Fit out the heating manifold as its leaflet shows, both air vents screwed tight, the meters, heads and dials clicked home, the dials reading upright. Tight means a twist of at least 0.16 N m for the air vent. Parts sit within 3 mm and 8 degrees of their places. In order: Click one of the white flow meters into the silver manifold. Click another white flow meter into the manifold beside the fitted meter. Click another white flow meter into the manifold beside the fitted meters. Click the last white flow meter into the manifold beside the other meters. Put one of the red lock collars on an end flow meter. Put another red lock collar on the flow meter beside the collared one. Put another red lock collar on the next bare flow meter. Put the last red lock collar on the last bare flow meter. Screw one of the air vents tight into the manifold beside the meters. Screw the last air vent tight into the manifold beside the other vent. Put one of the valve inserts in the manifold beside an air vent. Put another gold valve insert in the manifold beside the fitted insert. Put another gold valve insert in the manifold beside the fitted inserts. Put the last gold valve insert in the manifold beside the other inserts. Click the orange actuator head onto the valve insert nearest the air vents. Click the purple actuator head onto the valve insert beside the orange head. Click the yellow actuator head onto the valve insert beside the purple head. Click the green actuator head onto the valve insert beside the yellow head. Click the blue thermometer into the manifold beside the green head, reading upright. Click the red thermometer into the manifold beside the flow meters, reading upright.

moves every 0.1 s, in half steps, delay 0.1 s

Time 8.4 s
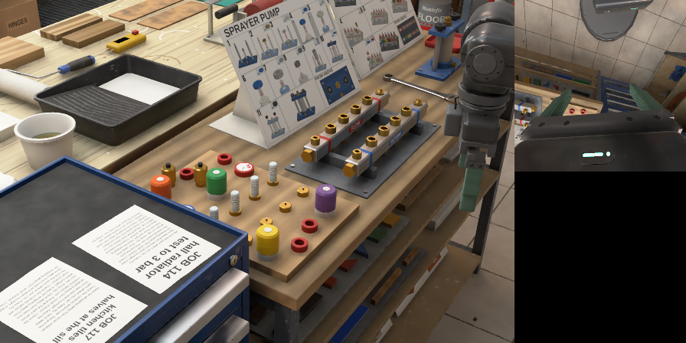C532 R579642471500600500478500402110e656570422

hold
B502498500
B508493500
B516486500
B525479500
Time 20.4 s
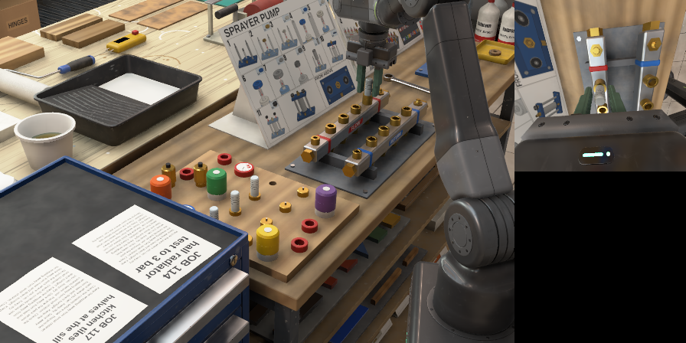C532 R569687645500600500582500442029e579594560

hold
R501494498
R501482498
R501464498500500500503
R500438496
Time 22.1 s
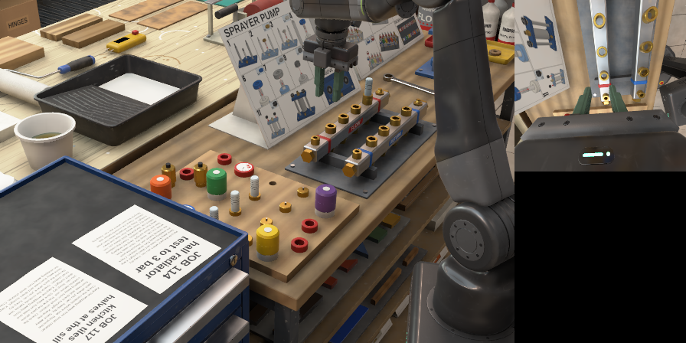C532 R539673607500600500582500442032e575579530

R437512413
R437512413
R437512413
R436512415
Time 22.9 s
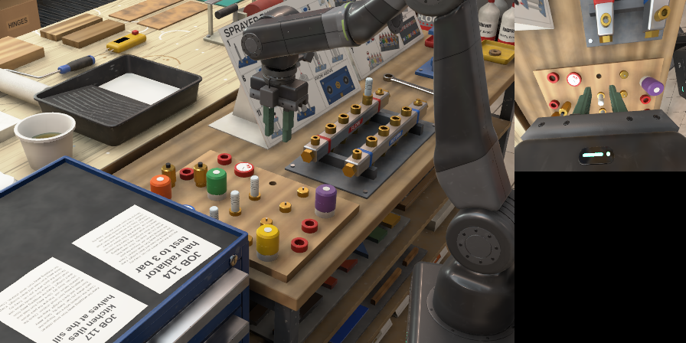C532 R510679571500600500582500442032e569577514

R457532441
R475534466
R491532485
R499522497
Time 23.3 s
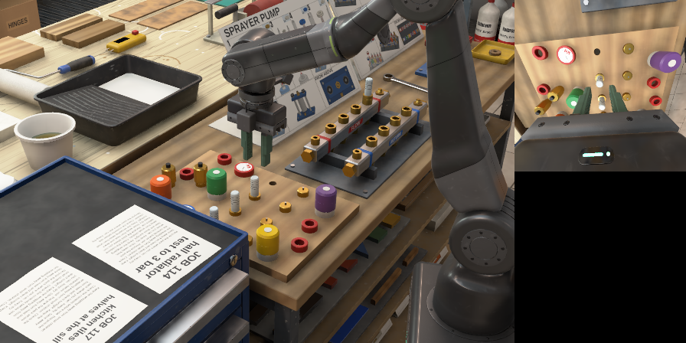C532 R501685559500600500582500442032e564578512

R503512499
R503504499
hold
hold
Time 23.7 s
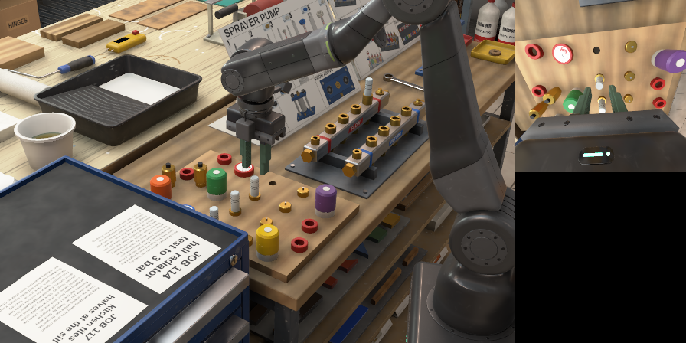C532 R500689558500600500582500442032e562579512

hold
R503508499
R502526501
R500546500
R500560500
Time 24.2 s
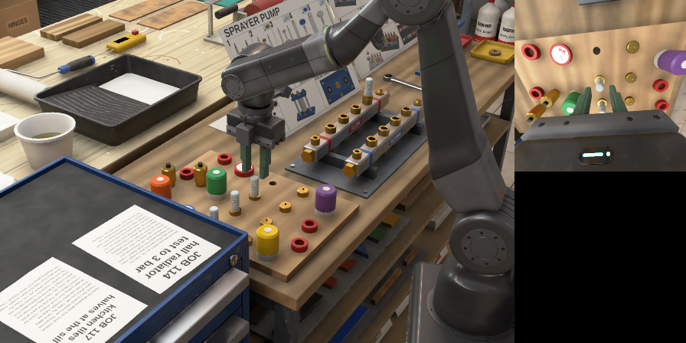C532 R500693558500600500582500442032e561579513

R500556500
R503538499
R503518499500500500476
hold
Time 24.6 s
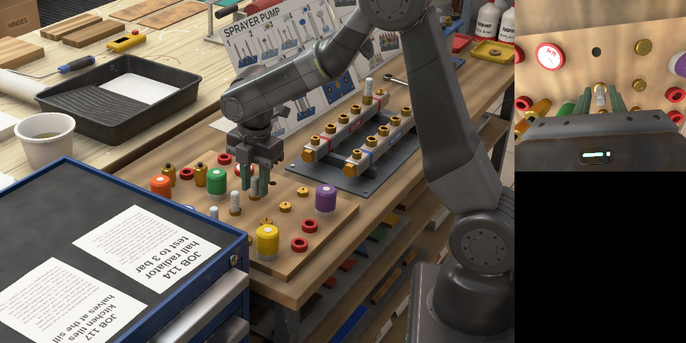C532 R500703559500600500582500442032e555583516

hold
hold
hold
hold
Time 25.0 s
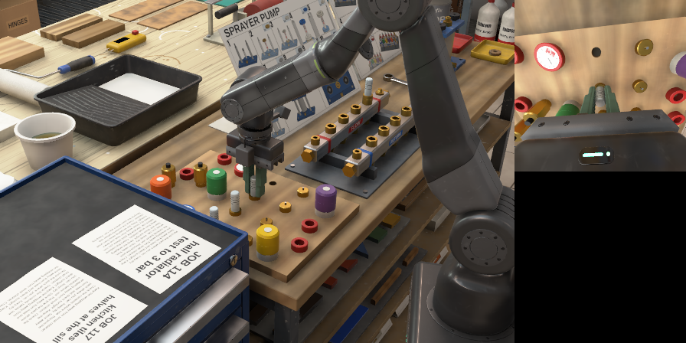C532 R500703559500600500582500442016e554583516

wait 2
R503484499
R503468499
R501446498
R504432502
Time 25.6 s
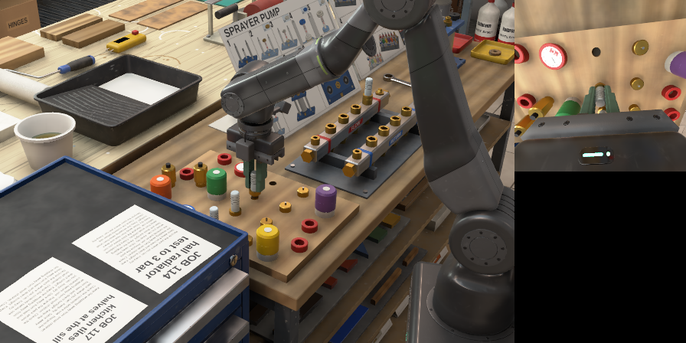C532 R500699559500600500582500442015e556582515

R517426520
R536430543
R552448563
R562470576
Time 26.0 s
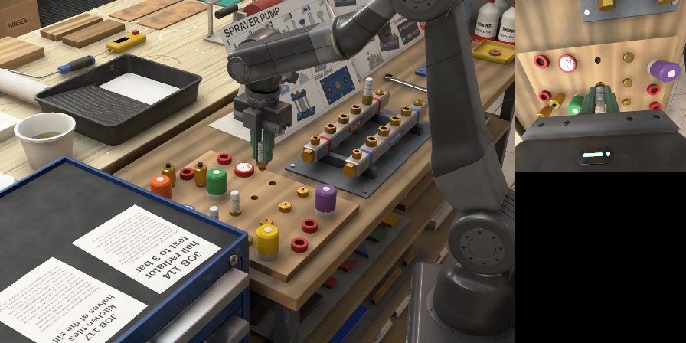C532 R505684565500600500582500442015e565578513

R566484582
R567488582
R567488582
R567488582
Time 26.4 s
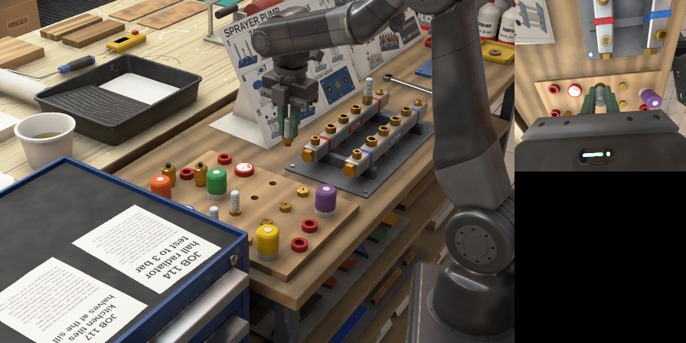C532 R519680582500600499582500442015e570577519

R567490582
R566490582
R566488582
R566488582
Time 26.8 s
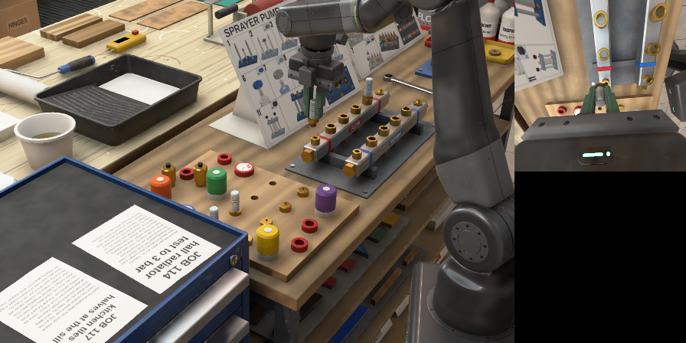C532 R534678601500600499582500442015e573579526

R567488582
R567488582
R566490580
R564494579
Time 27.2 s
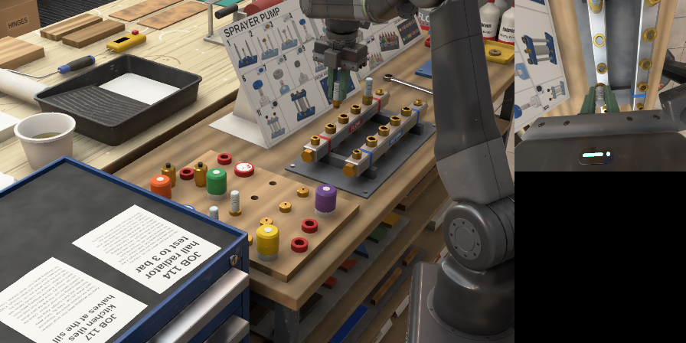C532 R548676619500600499582500442015e576582536

R559502570
R548514557
R529524534
R512528514
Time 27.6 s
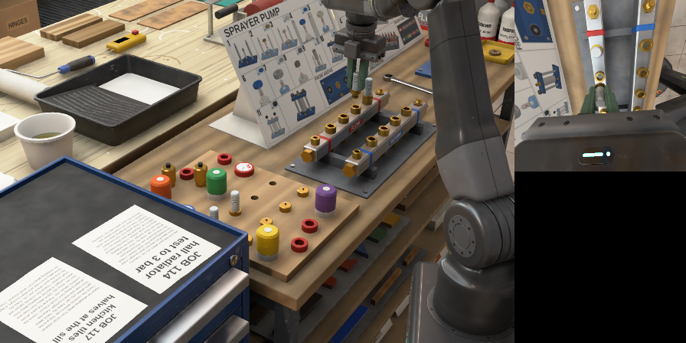C532 R560678633500600499582500442015e578587547

R502520501
R499510497
hold
R501500498
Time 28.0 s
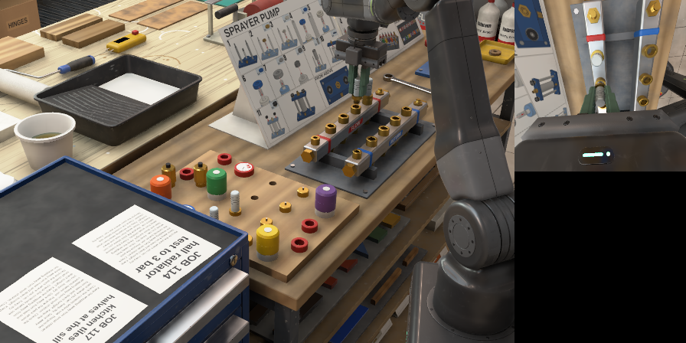C532 R560682634500600500582500442015e578588550

hold
hold
R502504496
R502510496
R499514497
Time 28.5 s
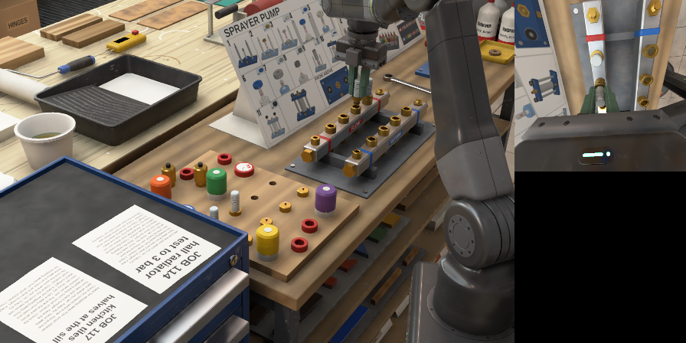C532 R560683634500600500582500442015e578588550

R499516497
R501518498
R503520499
R501518498
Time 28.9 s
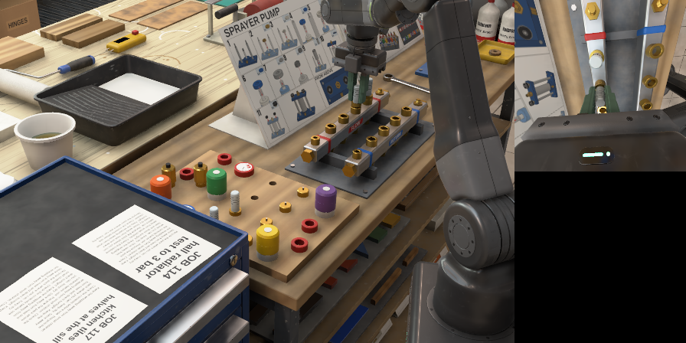C532 R560687634500600499582500442015e577589551

R501520498
hold
hold
R502506501
R503498499
